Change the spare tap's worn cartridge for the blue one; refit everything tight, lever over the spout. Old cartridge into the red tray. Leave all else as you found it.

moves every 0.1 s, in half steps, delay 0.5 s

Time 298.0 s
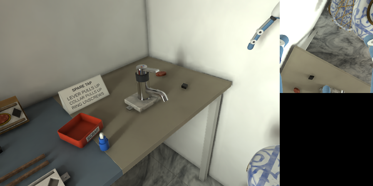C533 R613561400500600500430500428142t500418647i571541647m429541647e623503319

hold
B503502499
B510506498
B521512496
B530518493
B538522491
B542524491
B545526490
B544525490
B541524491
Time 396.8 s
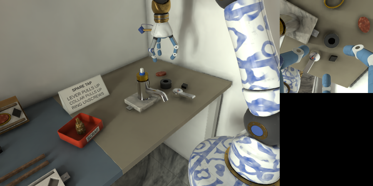C533 R522581446500600500574500567071t500456646i538521646m463522646e558512372

R500520498
hold
R500498500
hold
R498504500t500502500i498499500m502498500
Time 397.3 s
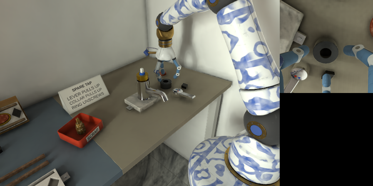C533 R525608449500600500573500569071t500456646i538521646m463522646e556516379

R500516502t500508499i490495499m509494499
R500522502t500503500i497498500m503498500
R498522501t500499500i501501500m499501500
R498520500t500503501i498499501m502499501
R500518502
R500512502t500505500
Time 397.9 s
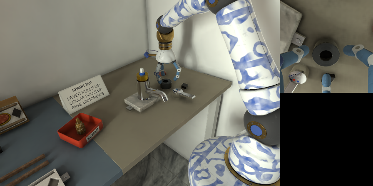C533 R525609448500600500573500569069t500457646i537521646m463521646e556516380

Rt500506500i496498500m505497500
Rt500501500i496497500m501500500
Rt500501499i498499499m502499499
Rt500509497i488493496m512492496
Rt500519494i479488491m522486491
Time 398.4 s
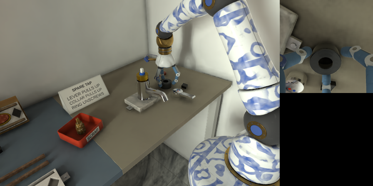C533 R525615449500600500573500568057t500463647i531518647m468518647e555518381

Rt500524491i473484487m528483486
Rm528484487
Rt500522492
R500494500
R500484498m527483487
R500460498500498500500
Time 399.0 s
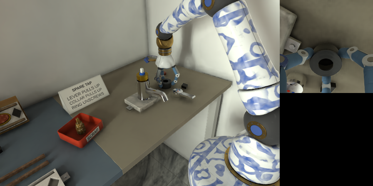C533 R524615449500600500573500568052t500466646i529517646m470517646e555518381

R500428500500496500500
R500400500500476500500
R500380500498444500500
R492376492498422500500
R479380478500416500500
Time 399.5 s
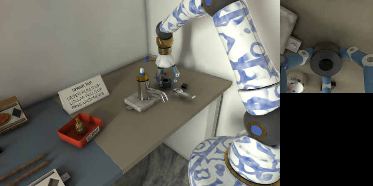C533 R524613449500600500573500569051t500466646i529516646m471518646e555517380

R457400457500414498500
R434436434499414498500
R417468418498414500500
R411486410498414500500
R421498419498426500500
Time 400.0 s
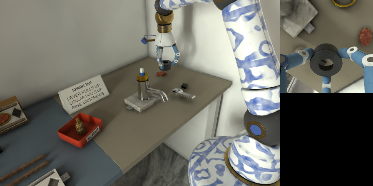C533 R523584448500600500536500593051t500466646i529516646m471517646e560512374

R438508440498444500500
R463510464500466502500
R483506484500486502500
hold
hold
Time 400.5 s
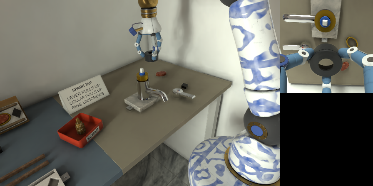C533 R504571428500600500458500591051t500466646i529516646m471517646e558510367

hold
Ri473486488m526482487
R500500500
R502502499
R505508495
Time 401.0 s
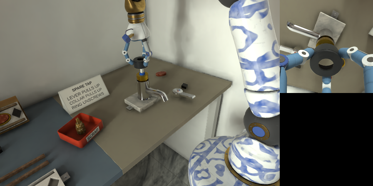C533 R497573421500600500440500580051t500466646i529516646m471517646e557510366

R505524497i475484488m527483487
R502540499
R500546500e502502509
R500540500
R500530502
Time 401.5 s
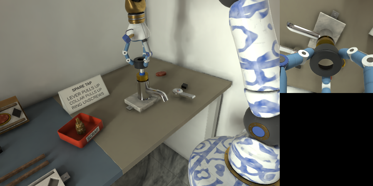C533 R497573421500600500440500580051t500466646i528517646m470517646e557510365

R500524500
R500514500
hold
hold
hold
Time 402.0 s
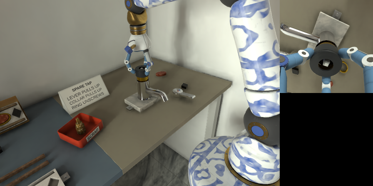C533 R497584421500600500440500580051t500466646i528517646m470517646e557510366

R500512500t500531486i465479478m537478477
R500524500t500533484i462478475m539476474
R500530500i462477475m540476474
R502532500t500533484
R502532500m540477475
Rm540476475
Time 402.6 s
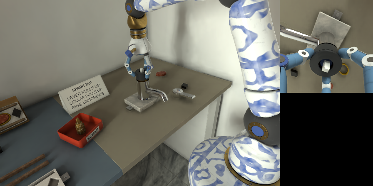C533 R497587421500600500440500580051t500466646i528516646m471517646e557510367

hold
R500530502
R500528502
R500516502
R500504502
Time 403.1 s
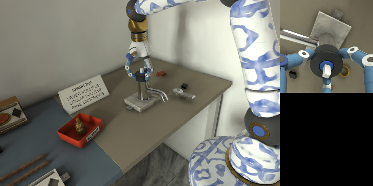C533 R498588421499600501441498580050t500468645i528517645m471518645e557510367

R500500500
R500496500
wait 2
Rt500525490i469482484m532481483
R502500500t500509498i488493497m512493497
Rt500499500i500500501m500500501
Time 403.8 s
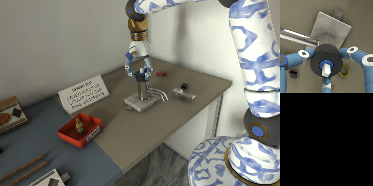C533 R497588421500600500441500580050t500467645i528516645m471518646e557510367

Rt500499500i501500500m499500500
Rt500499499i501500499m499500499
Rt500498499i501500499m499501499
Rt500494500i505503500m495503500
R500496500t500496501i504502500m496502500
R500474500t500496501i505503500m496502500
R500448500500498500500t500498501
R504430499500484500500
R516430502500464498500t500502501i498499501m502498501
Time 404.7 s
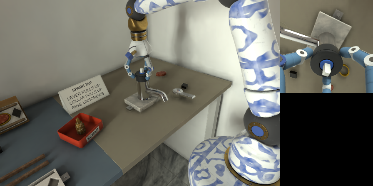C533 R498588421500600500440500580059t500463645i532519646m468520646e557510367

R556456507500434498500t500504500i495497500m504497500
R595486515498408500500t500513497i483490496m516490496
R619504517498394500500t500501500i499499500m501499500
R621518517500392498500
R612548515500412498500i507504502
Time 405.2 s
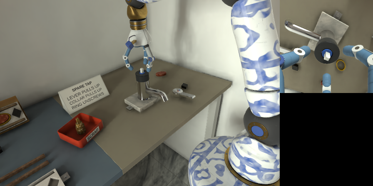C533 R499574421500600500430500572067t500459647i536521646m464521646e559509365

R592580512500440498500
R556610507500470498500
R524622502
R508608502
R502580500
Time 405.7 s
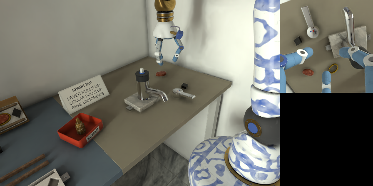C533 R528577425499600500400499492059t500462647i532518646m468519646e571505356

R500542500
R500514498
hold
hold
R500512500500504500500t500502500i498499500m501499500
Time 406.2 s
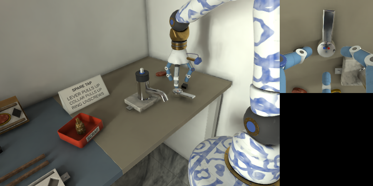C533 R536605426500600500402500479060t500462647i533519647m467519646e571506362

R500526500500508500500t500504499i495497499m505497499
R500530500500508500500t500501500i499499500m501499500
R498528500500506500500t500504499i495497499m505497499
R498522500500504500500t500501500i499500500m501499500
R500518500t500504500i496498500m503498500
